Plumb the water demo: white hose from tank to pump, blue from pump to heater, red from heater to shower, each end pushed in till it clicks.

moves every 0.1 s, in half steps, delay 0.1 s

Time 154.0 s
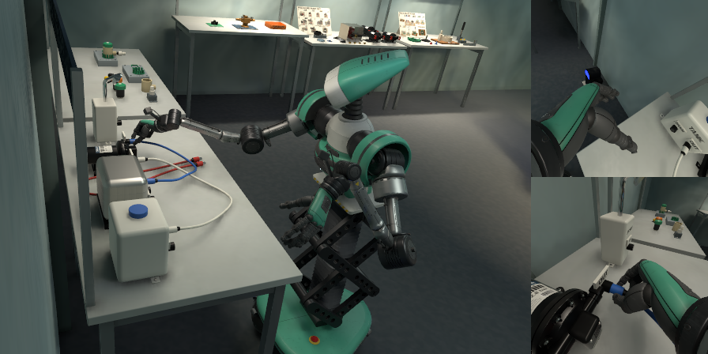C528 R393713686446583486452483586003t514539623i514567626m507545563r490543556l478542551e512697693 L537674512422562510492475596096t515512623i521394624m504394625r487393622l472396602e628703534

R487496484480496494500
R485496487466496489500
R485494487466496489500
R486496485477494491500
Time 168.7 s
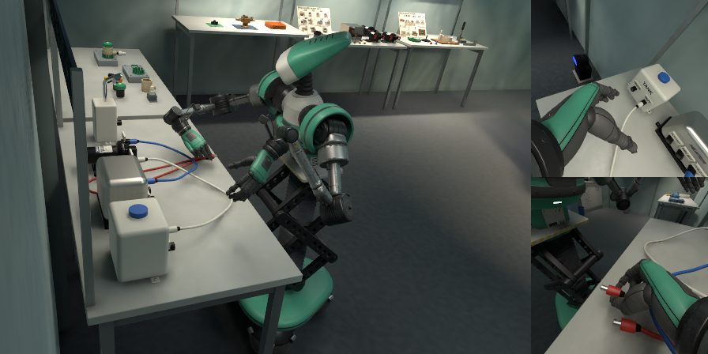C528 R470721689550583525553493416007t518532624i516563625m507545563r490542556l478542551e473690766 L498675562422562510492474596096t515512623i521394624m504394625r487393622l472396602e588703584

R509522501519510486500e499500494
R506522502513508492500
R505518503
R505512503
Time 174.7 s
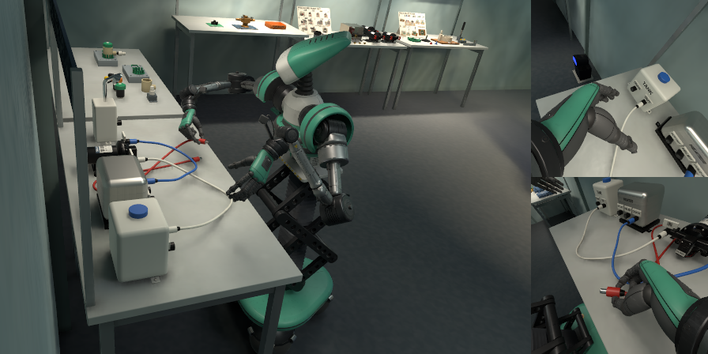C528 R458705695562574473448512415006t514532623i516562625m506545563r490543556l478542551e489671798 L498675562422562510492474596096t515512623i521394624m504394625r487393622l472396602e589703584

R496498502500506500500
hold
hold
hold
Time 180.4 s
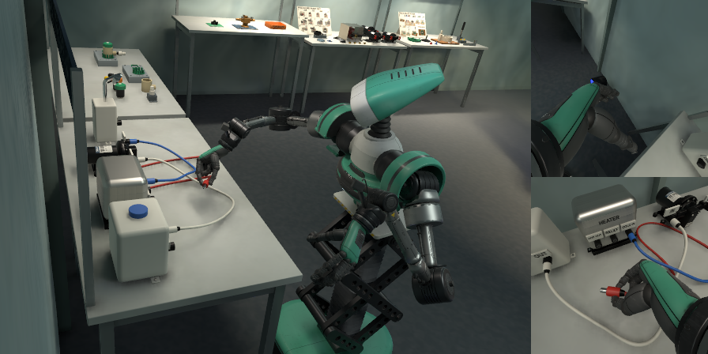C528 R475703605505576436406525522006t514532624i515563625m506545563r490543556l478542551e538675704 L554675478422562510492474596096t515512623i521394624m504394625r487393622l472396602e645703500

R490502493499538497500
R490502493499540497500
R491504492499540497500
R490504490499538497500t501517494i503482493
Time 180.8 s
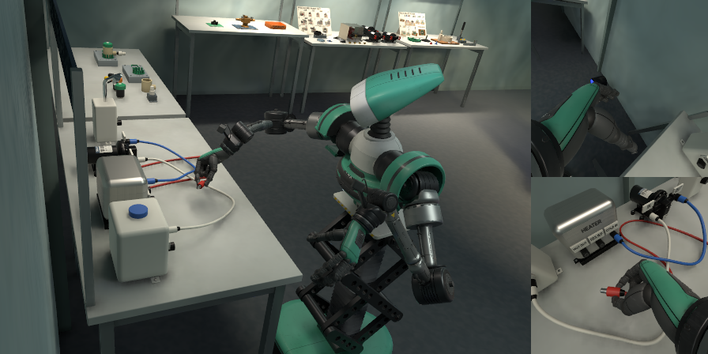C528 R472703603488576437416527548006t514533624i515563625m506545563r490543556l478542551e534678698 L554675478422562510492474596096t515512623i521394624m504394625r487393622l472396602e645703499

R490504490501538498500t501516495i503483494
R491504489501540498500t502515495
R489504488498540499500
R489504488498538499500
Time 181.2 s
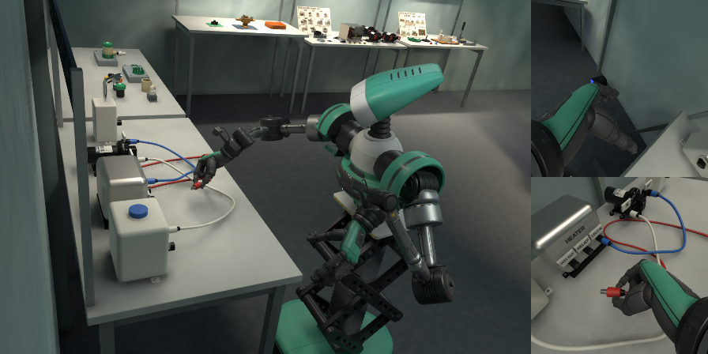C528 R470704602472577442433528569006t513532624i516562625m506545563r490543556l478542551e529682689 L554675478422562510492474596096t515512623i521394624m504394625r487393622l472396602e645703499

R486504488499538497500
R485504487499540497500e482504441
R480508484499540497500
R470510480498536499500
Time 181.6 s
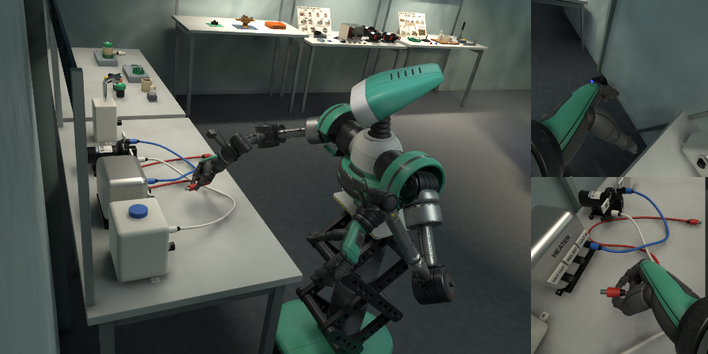C528 R466706599458577451456530585006t513532624i516562625m506545563r490543556l478542551e526684677 L554675478422562510492474596096t515512623i521394624m504394625r487393622l472396602e645703499

R453520473497524498500
R437526471497512498500
R442526475t504520493i503479492
R455520481t505524491i504475490
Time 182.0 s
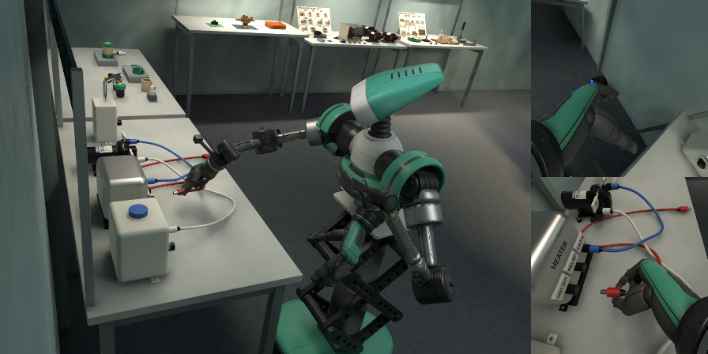C528 R455710594451577459474532591006t513532624i516562625m506545563r490543556l478542551e523685662 L554675477422562510492474596096t515512623i521394624m504394625r487393622l472396602e645703500

R476510489t505527489i505472488
Rt506531486i506469485
Rt505530487i503470486
Rt505522492i503477491m500501499r500500499l500500499
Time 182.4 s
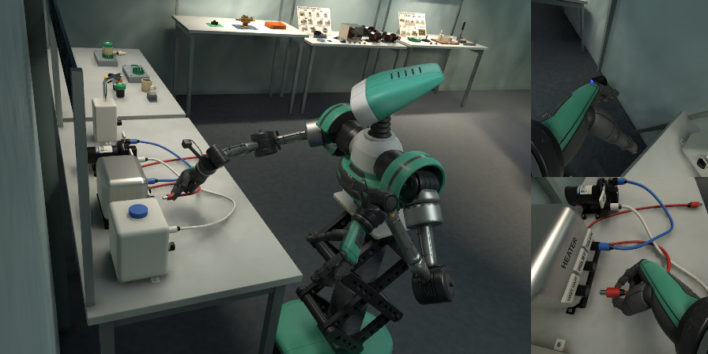C528 R451713592451577459473532591005t512533623i517562625m506545563r490543556l478542551e523684659 L554675478422562510492474596096t515512623i521394624m504394625r487393622l472396602e645703500

Rt504517495i502483494
Ri501482494
R498500499i502482494
R496498495499506502500
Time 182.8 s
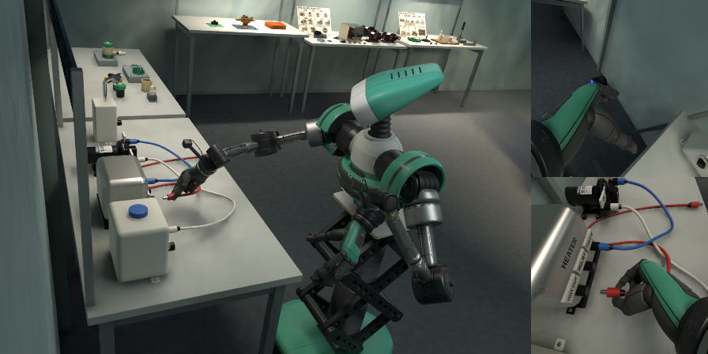C528 R451712592451577458473532591007t513532624i515562625m506545562r490543555l478542550e523684660 L554675478422562510492474596096t515512623i521394624m504394625r487393622l472396602e645703500

R494496488498512503500
R491496484498514503500e497490473
R493498485499512504500
R496496492499508504500
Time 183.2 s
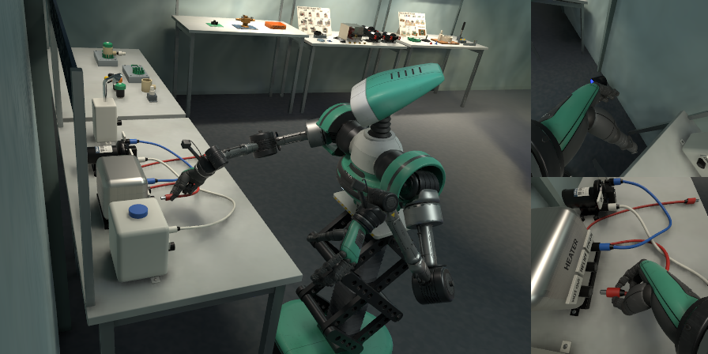C528 R449712590448576461478533592007t513532624i516562626m506545562r490543555l478542550e522684656 L554675478422562510492474596096t515512623i521394624m504394625r487393622l472396602e645703500

hold
R500498500
hold
R500500500
hold
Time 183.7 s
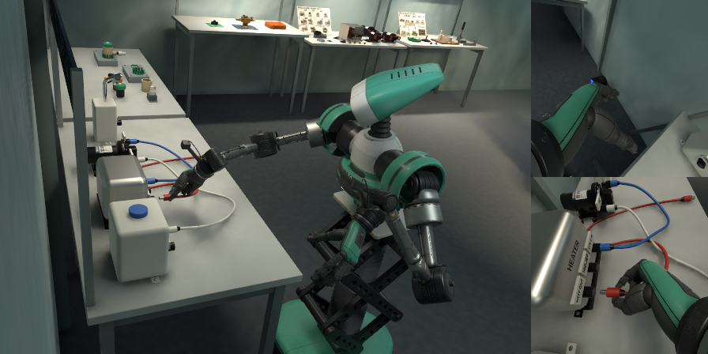C528 R448712589445574463481533593007t513532624i516562626m506545562r490543555l478542550e522683654 L554675478422562510492474596096t515512623i521394624m504394625r487393622l472396602e645703500

R498500499
R492498494499500497500
R486498493501500496500
R482498490
R482498490
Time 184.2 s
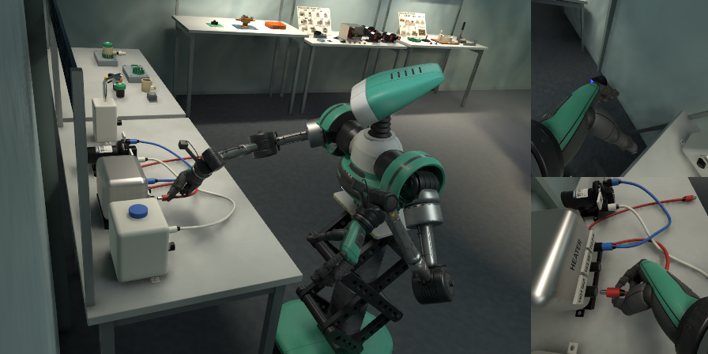C528 R446712588446576463482533593007t513532624i516562626m506545562r490543555l478542550e522682651 L554675478422562510492474596096t515512623i521394624m504394625r487393622l472396602e645703500

R485498490502500501500
R488496492503500502500
R492496490501492506500t504520493i503479492m500500501r500500501l501500501
R494496491498482506500t505524491i504475490
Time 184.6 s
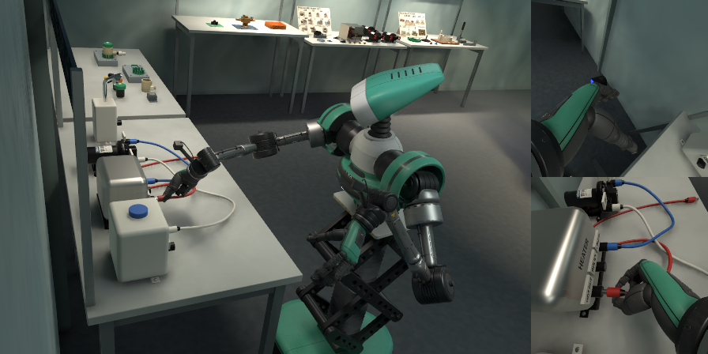C528 R444712586446576464481531593006t512533624i516563626m506545562r490543555l478542550e522681648 L554674478422562510492474596096t515512623i521394624m504394625r487393622l472396602e645703500

R494498491499478509500t505527489i505471487
R494498488500478510500t506530487i506467485
R494498481509484511500t506532485i507464482
R493498475521492512500t506535482i508460479
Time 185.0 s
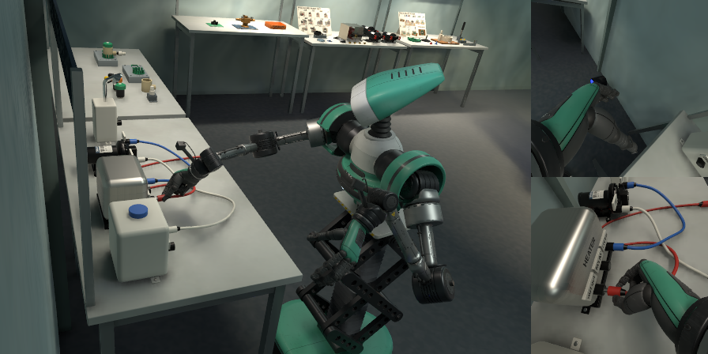C528 R443712586447573457467529590005t514535624i515564626m506545562r490543556l478542551e522682652 L554674478422562510493475596096t515512623i521394624m504394625r487393622l472396602e645703500

R494496474529496515500
R495498472532498517500
R492500473534498518500e501484452
R489502473534496518500e504484452
